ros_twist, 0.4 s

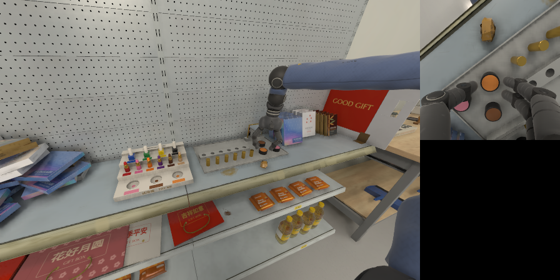R 688 -532 53, 3 3 -100, 64 77 4, 50, tips 0 -37 177, 15 36 178, -15 36 178. Base. Head -18 28. Camera 141 -36 451, 84 -27 -47, -31 -95 0

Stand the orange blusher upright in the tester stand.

twist: {linear: {x: 0.000, y: 0.001, z: -0.037}, angular: {x: 0.00, y: 0.01, z: 0.02}}
gripper: {position: 0.035}
thumb: {thumb_x: 0.000, thumb_y: 0.007, thumb_z: -0.001}
index: {index_x: 0.000, index_y: -0.007, index_z: -0.001}
middle: {middle_x: 0.000, middle_y: -0.004, middle_z: 0.000}
cmd_vel: {linear: {x: 0.000, y: 0.000}, angular: {z: 0.000}}
head: {pan: 0.00, tilt: 0.00}
